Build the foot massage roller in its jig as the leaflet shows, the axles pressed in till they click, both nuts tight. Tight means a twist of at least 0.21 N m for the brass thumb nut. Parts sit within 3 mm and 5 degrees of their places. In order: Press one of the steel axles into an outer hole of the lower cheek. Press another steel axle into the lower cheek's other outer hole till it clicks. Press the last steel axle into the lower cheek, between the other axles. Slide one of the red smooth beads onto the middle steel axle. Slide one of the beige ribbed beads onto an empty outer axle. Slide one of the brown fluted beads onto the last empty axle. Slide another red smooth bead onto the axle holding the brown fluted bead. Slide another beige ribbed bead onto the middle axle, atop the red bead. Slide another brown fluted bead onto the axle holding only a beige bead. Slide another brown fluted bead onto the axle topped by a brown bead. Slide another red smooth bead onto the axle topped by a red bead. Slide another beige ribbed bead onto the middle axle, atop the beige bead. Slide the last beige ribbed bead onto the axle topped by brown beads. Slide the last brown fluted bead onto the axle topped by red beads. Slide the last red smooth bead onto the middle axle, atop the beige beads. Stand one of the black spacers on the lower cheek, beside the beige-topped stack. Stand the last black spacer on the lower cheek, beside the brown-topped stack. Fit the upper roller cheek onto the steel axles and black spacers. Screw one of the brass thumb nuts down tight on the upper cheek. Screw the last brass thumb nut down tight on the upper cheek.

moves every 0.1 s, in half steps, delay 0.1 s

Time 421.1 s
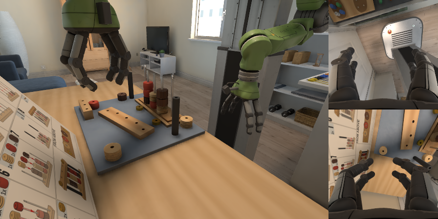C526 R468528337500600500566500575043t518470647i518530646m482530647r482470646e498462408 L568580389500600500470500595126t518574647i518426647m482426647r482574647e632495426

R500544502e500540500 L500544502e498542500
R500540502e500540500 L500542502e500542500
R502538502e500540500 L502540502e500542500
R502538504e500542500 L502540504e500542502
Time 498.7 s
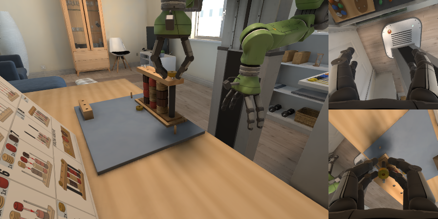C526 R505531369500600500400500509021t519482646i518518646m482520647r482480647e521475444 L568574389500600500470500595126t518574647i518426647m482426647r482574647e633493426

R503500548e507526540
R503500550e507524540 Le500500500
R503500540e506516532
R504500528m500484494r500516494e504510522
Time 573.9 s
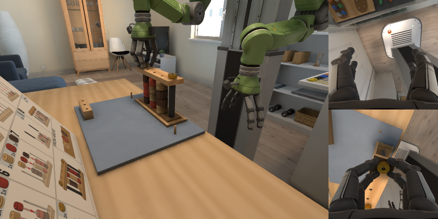C526 R479536428500600500545500589017t519484647i518517647m482516646r482483647e531488483 L568574389500600500470500595126t518574647i518426647m482426647r482574647e633493427

R500500500498396500500e500502500
R500500502500396500500e502500502
R500500502500398500500e500500500
R500500500500398500500
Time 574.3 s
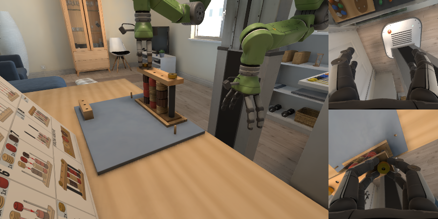C526 R479536428500600500468500595017t519484647i518517647m482516646r482483647e531488483 L568574389500600500470500595126t518574647i518426647m482426647r482574647e633493426

R500500500500396500500e500500500 Le500498500
R500500500500396500500
R500500500498404500500e500498500
R500500500500442500500
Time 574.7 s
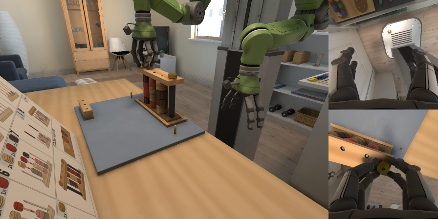C526 R480536428500600500410500545017t519484647i518517647m482516646r482483647e531488483 L568574389500600500470500595126t518574647i518426647m482426647r482574647e633493426

R500500500500480500500
hold
hold
R500500500500506500500t500503500i500497500m500498500r500503500
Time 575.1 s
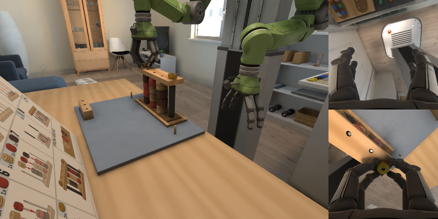C526 R480536428500600500404500528017t519484647i518517647m482516646r482483647e531488483 L568574389500600500470500595126t518574647i518426647m482426647r482574647e633493427

R500500500500514500500t500505500i500495500m500496500r500506500
R500500500500530500500t500505500i500495500m500496500
R500500500500548500500t500504500i500495500m500495500r500505500
R498498500500572500500t500503499i500496498m500497499r500504498
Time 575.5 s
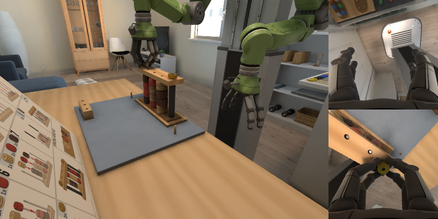C526 R480536428500600500408500540009t519488647i518513647m482513646r482488647e531488483 L568574389500600500470500595126t518574647i518426647m482426647r482574647e633493427

R500500502500592500500t500507496i500490495m500489495r500511495
R500500500500602500500t500512494i500483492m500482492r500517492
R500498500500604500500t500510496i500487494m500486494r500514494
R500498500500602500500i500487495r500513494
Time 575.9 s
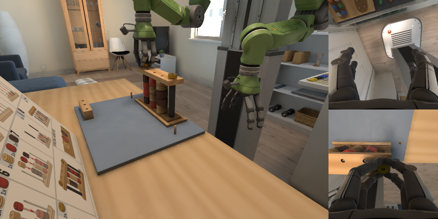C526 R480536428500600500460500592000t519493645i518506644m482507644r482494645e530493482 L568574389500600500470500595126t518574647i518426647m482426647r482574647e633493427

R500498500500602500500i500488495
R500498500500602500500t499506497i500490496m500491496r500511495e498504498
R500498500500602500500t499505498i500492497m500492497r500509496e498496498
R500498500500602500500t499504498i500494497m500494498r500507497e498498498
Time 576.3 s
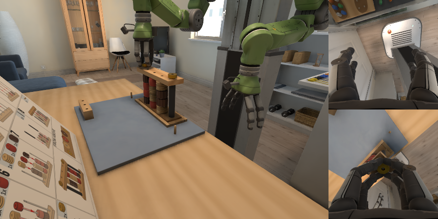C526 R480536428500600500527500596000t519493645i518506645m482507645r482494645e530495482 L568574389500600500470500595126t518574647i518426647m482426647r482574647e633493427

R500498500500602500500t500503499i500495498m500495498r500506498e498498498
R500498500500602500500i500496498m500496498r500505498e498496498
R500500500500602500500t500502499i500497499m500497499r500504498e498498498
R500500500500602500500t499501500m500498500r500503499e498500498
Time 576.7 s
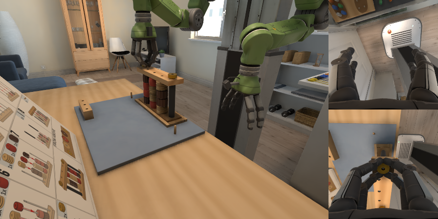C526 R480536428500600500587500549000t519493646i518507645m482508645r482493646e530495482 L568574389500600500470500595126t518574647i518426647m482426647r482574647e633493426

R500498500500602498500i500498500m500499500r500502499e498500498
R500500500500604498500e500500500
R500500500500604500500t500501500i500499500m500499500r500501500e500498500
R500500500500602500500t499500500e500500500
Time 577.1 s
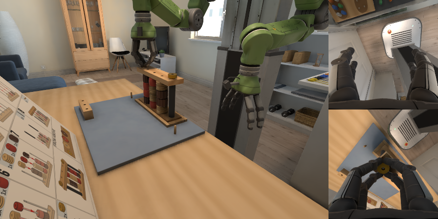C526 R480536428500600500596500473000t519492646i518507646m482508646r482493646e530495482 L568574389500600500470500595126t518574647i518426647m482426647r482574647e633493426

R500500500500602500500i500500499m500500501r500500499e500500500
R500500500500602500500t500499500i500501500r500500499e500500500
R500500500500602500500e500500500
R500500500500602500500e500500500
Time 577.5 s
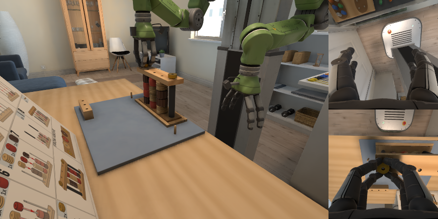C526 R480536428500600500549500413000t519492646i518508646m482509646r482492646e530495482 L568574389500600500470500595126t518574647i518426647m482426647r482574647e633493426

R500500500500602500500r500500501e500500500
R500500500500602500500e500500500
R500500500500602500500
R500500500500602500500m500501500e500506500
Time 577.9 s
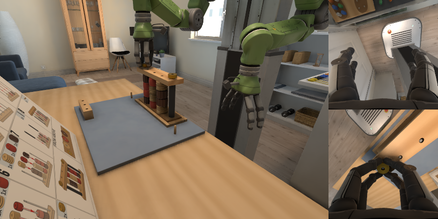C526 R479536428500600500473500404001t519491646i518508646m482509647r482492647e530495482 L568574389500600500470500595126t518574647i518426647m482426647r482574647e633493426

R500500500500604500500e500498500
R500500500500604500500
R500500500500602500500
R500500500500602500500
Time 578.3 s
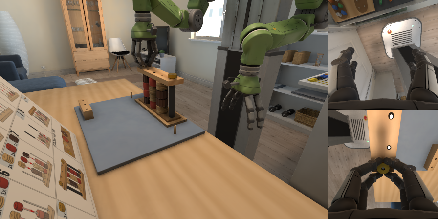C526 R479536428500600500413500451001t519491646i518508646m482509647r482492647e529496481 L568574389500600500470500595126t518574647i518426647m482426647r482574647e632492426

R500500500500596500500e498514498
R500500500500558500500r500499500
R500500500500520500500
hold
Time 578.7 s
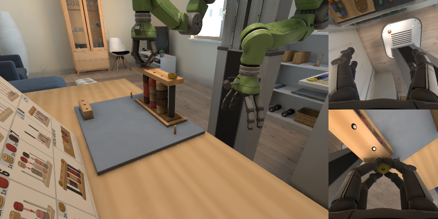C526 R479536428500600500401500513001t519491646i518508646m482509647r482492647e529499481 L568574389500600500470500595126t518574647i518426647m482426647r482574647e632493426

hold
R500500500500476500500
R500500500500450500500t499498500i500502501m500502500r500498500
R500500500500426500500t499495500i500505500m500505500r500495500
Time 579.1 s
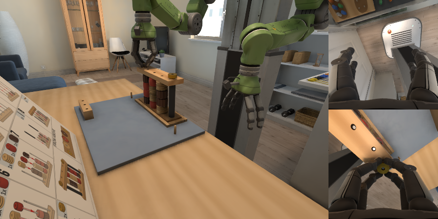C526 R479536428500600500400500502002t519491646i518509646m482509647r482491647e529499481 L568574389500600500470500595126t518574647i518426647m482426647r482574647e632493426

R500500500500408500500t500493500i500507500m500507500r500493500
R500500500500400500500t500494500m500506500r500494500e506476506 Le500502500
R500500500500396500500t500496500m500505500
R500498500500396500500m500502500
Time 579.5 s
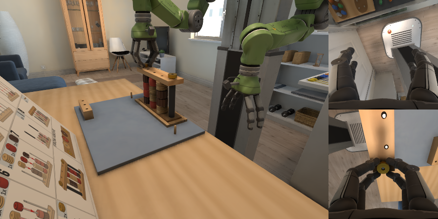C526 R479536428500600500417500445014t519485646i518515646m482515646r482485647e530496482 L568574389500600500470500595126t518574647i518426647m482426647r482574647e633493426

R500498500500398500500
R500500500500398500500
R500500502500398498500t500501500
R500500500500398498500
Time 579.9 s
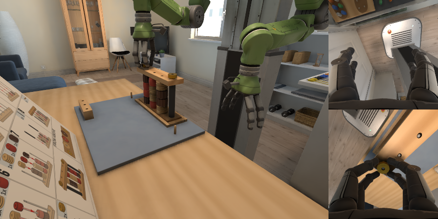C526 R480536428500600500481500402018t518483646i518516646m482517646r482483647e530491483 L568574389500600500470500595126t518574647i518426647m482426647r482574647e633493426

R498500500498396500500
R500500500498396500500e502494502
R500498500500398500500
R500500500500398502500e500502500 Le500500498
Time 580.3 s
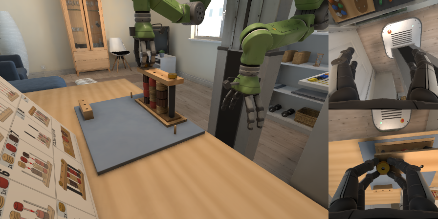C526 R480536428501600500556499417017t518484646i518516646m482517646r482483647e531488483 L568574389500600500470500595126t518574647i518426647m482426647r482574647e633493426

R500500500500396500500e500508500
R500500500500396500500
R500500500500398500500e500498500
R500500500500398500500e500504500
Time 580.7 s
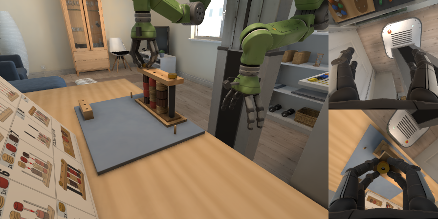C526 R480536428500600500600500492017t518484646i518516646m482517646r482483647e531488483 L568574389500600500470500595126t518574647i518426647m482426647r482574647e633493427

R498498500500396500500
R498498500500396500500e500500500 Le500498500
R500500502500398500500e500506500
R500500500498398500500
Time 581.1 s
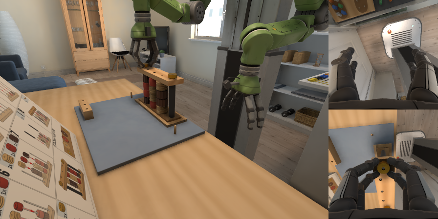C526 R479536428500600500582499557017t518484646i518516646m482517646r482483647e531488483 L568574389500600500470500595126t518574647i518426647m482426647r482574647e633493427

R500500500498396500500e502502502 Le500498500
R500500500500396500500e500508500
R500500500500398500500
R500500500500398500500e500498500
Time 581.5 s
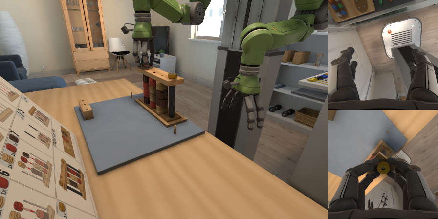C526 R479536428500600500517500599017t518484646i518516646m482517646r482483647e531489483 L568574389500600500470500595126t518574647i518426647m482426647r482574647e633493426

R500500500500396500500e500502502
R500500500500396500500e500500500
R500500500500398500500e502500502
R500500502498398500500
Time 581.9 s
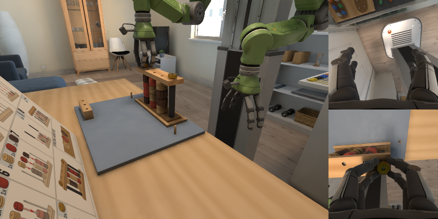C526 R480536428500600500442500581017t518484646i518516646m482517646r482483647e531488483 L568574389500600500470500595126t518574647i518426647m482426647r482574647e633493427

R500498500498404500500e502490502
R500500500500440500500
R500500500500480500500
hold
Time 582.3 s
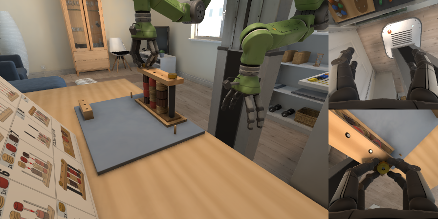C526 R480536428500600500404500529017t518484646i518516646m482517646r482483647e531487483 L568574389500600500470500595126t518574647i518426647m482426647r482574647e633493427

hold
R500500500500506500500t500504500i500496500m500495500r500505500
R500500500500514500500
R500500500500530500500t500504500i500495500m500495500r500505500
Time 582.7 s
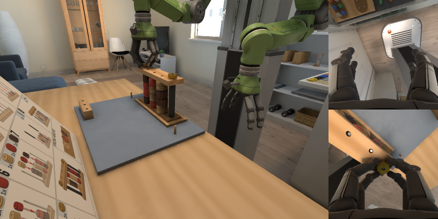C526 R480536428500600500405500530015t518485646i518516646m482516646r482484647e531487483 L568574389500600500470500595126t518574647i518426647m482426647r482574647e633493427

R498500500500548500500i500498500m500498500r500502500
R498500500500572500500t500505498i500491496m500491496r500510496
R500500500500590500500t500513494i500481491m500480490r500520490
R500500500500598500500t500518491i500474486m500473485r500527485
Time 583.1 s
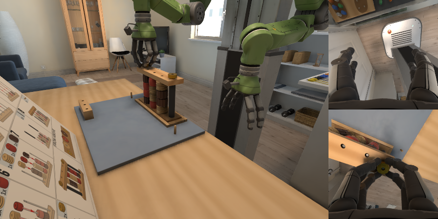C526 R479536428500600500422500563005t518489646i518510646m482511646r482490646e531489483 L568574389500600500470500595126t518574647i518426647m482426647r482574647e633493427

R500498500500600500500t500515493i500479489m500479489r500522488
R500496500500602500500t500512494i500482490m500481490r500519489
R500496500502602500500t499511495i500484492m500485493r500515492
R500496500502600500500t499509496i500486493m500487494r500513493
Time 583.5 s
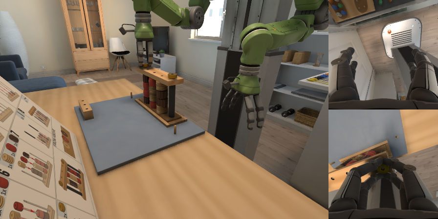C526 R480536428500600499487501599000t519493644i518505644m482504643r482496644e530494483 L568574389500600500470500595126t518574647i518426647m482426647r482574647e633493427

R500496500500600500500i500487494m500488494r500512494e498502498
R500498500500600500500t499508497i500489495m500489495r500511495e500496500
R500498500500600500500t499507497i500490496m500491496r500509496e498496498
R500498500500602500500t499506498i500491497m500492497r500508497e500498498
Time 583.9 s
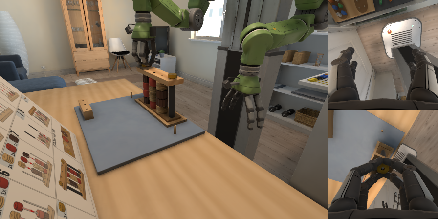C526 R480536428500600500560500580000t519493645i518506644m482505644r482496644e530495482 L568574389500600500470500595126t518574647i518426647m482426647r482574647e633493426

R498498500500602500500t499505498i500493497m500494497r500506497e500498500
R498498500500600500500t499504499i500494498m500495498r500504498e500498500
R500498502500600500500t499502499i500496499m500497499r500502499
R500500502500602500500t499501500i500498500m500498500r500501500e500504500
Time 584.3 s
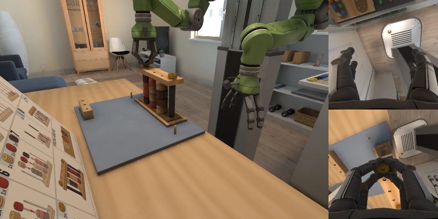C526 R479536428500600500599500516000t519493646i518507645m482506645r482495645e530495482 L568574389500600500470500595126t518574647i518426647m482426647r482574647e633493426

R498500502500594500500i500499500m500499500r500500499
R500500502500558498500t500501500m500499500r500499500
Rt499500500i500499500m500501500e502498502
R500500502500504500500i500500499r500499501
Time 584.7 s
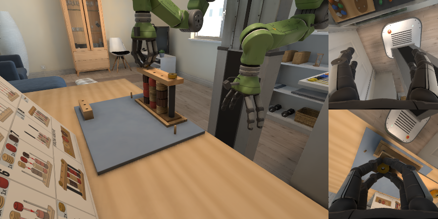C526 R479536428500600500588500453000t519492646i518507646m482507646r482494645e529496481 L568574389500600500470500595126t518574647i518426647m482426647r482574647e632492426

Rt499500500i500501500r500498501
hold
R500500502500502500500m500501501
R500500502500514500500t500499500e502492502 Le500502500
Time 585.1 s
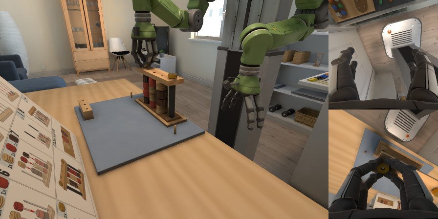C526 R479536428500600500588500452000t519492646i518508646m482508646r482494646e529496482 L568574389500600500470500595126t518574647i518426647m482426647r482574647e632492426

R500500502500528500500
R500500502500534500500
R500500502500536500500
R500500502500536500500e502496502 Le500502500
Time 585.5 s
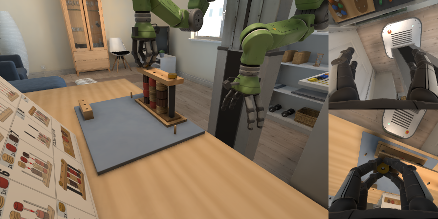C526 R479536428500600500578500438001t519491646i518508646m482509646r482493646e529496482 L568574389500600500470500595126t518574647i518426647m482426647r482574647e632493426

R500500502500536500500
R500500502500536500500
R500500502500536500500e502498502
R500500500500534500500
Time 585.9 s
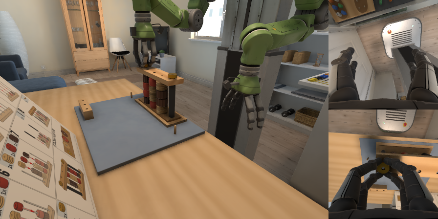C526 R479536428500600500558500419002t519491646i518509646m482509647r482493646e529496482 L568574389500600500470500595126t518574647i518426647m482426647r482574647e633493426

R500500500500534500500e502496502 Le500500500
R500500502500536500500
R500500502500536500500
R500500500500536500500e502498502 Le500502500
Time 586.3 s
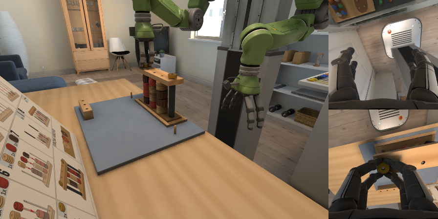C526 R479536428500600500534500406002t519491646i518509646m482509647r482493646e530495482 L568574389500600500470500595126t518574647i518426647m482426647r482574647e632492426

R500500500500534500500
R500500502500534500500
R500500502500536500500e502502502
R500500500500536500500
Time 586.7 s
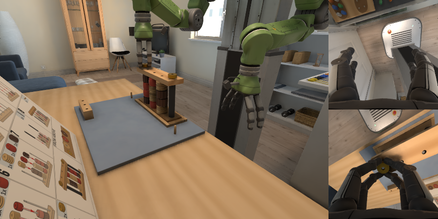C526 R479536428500600500505500400002t519491646i518509646m482509647r482493646e530495482 L568574389500600500470500595126t518574647i518426647m482426647r482574647e632492426

R500500500500536500500
R500500502500534500500e502500502 Le500502500
R500500500500534500500
R500500500500536500500e502494502 Le500502500
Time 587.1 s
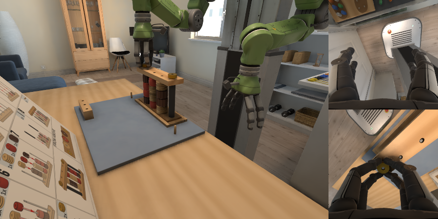C526 R479536428500600500481500402002t519491646i518508646m482509647r482493646e530496482 L568574389500600500470500595126t518574647i518426647m482426647r482574647e632493426

R500500502500536500500
R500500502500536500500
R500500500500534500500
R500500500500534500500e502498502
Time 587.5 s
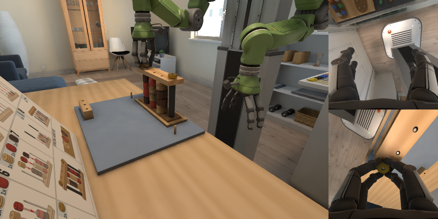C526 R479536428500600500455500411002t519490646i518508646m482509647r482493646e530495482 L568574389500600500470500595126t518574647i518426647m482426647r482574647e633493426

R500500500500536500500t500501500r500499501
R500500500500536500500
R500500500500536500500e502500502 Le500502500
R500498500500536500500
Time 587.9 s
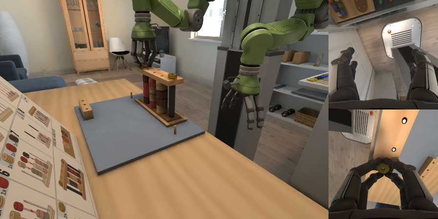C526 R479536428500600500433500426001t519490647i518507646m482509647r482494646e529496481 L568574389500600500470500595126t518574647i518426647m482426647r482574647e632492426

R500498500500536500500i500502501
R500500500500536500500
R500500500500536500500
R500500500500536500500
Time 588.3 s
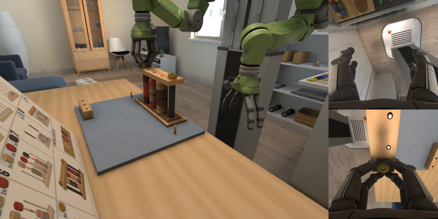C526 R479536428500600500415500447001t519490647i518507646m482510647r482495646e529496481 L568574389500600500470500595126t518574647i518426647m482426647r482574647e632492426

R500500500500536500500e502500502 Le500502500
R500500500500536500500
R500498500500534500500
R500498500500526500500
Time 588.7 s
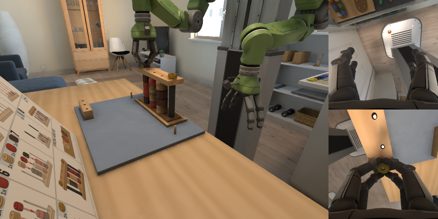C526 R479536428500600500403500475000t519490647i518506646m482510647r482495646e529497481 L568574389500600500470500595126t518574647i518426647m482426647r482574647e632493426

R500500500500518500500
R500500500500494500500
hold
hold
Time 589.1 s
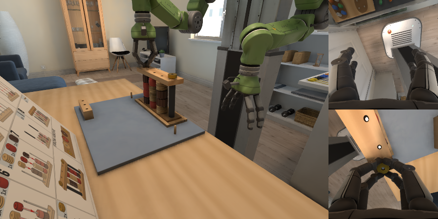C526 R479536428500600500402500480000t519490647i518506645m482510647r482495646e529497481 L568574389500600500470500595126t518574647i518426647m482426647r482574647e632493426

hold
hold
R500500500500510500500
R500500500500518500500
R500500500500514500500
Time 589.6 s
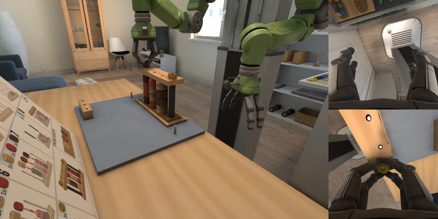C526 R479536428500600500402500481000t519490647i518506646m482510647r482495646e529498481 L568574389500600500470500595126t518574647i518426647m482426647r482574647e632493426

hold
hold
R500500500500488500500i500503501r500497501
R500500500500474500500t500501500i500501500m500499500r500499500
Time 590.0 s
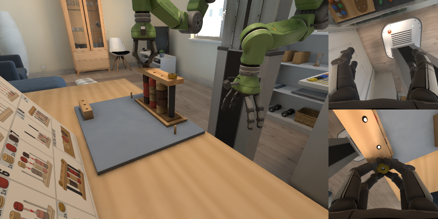C526 R479536428500600500401500486000t519490647i518506645m482510647r482496645e529498481 L568574389500600500470500595126t518574647i518426647m482426647r482574647e632493426

R500500500500470500500t500499500m500501500
R500498500500472500500t500498500i500501500m500502500r500499500
R500498500500474500500t500497500i500501500m500503500r500499500
R500500500500478500500t500497500i500501500m500504500r500498500
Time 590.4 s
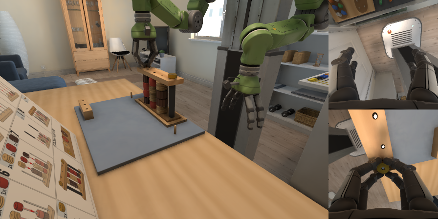C526 R479536428500600500406500465003t519489647i518508646m482511647r482493646e529497481 L568574389500600500470500595126t518574647i518426647m482426647r482574647e632493426

R500500500500486500500t500494500i500505500m500506500r500493500
R500498500500492500500t500490500i500513500m500510500r500485500
Rt500486500i500522500m500513500r500477500
R500492500t499484500i500523500m500516500r500477500
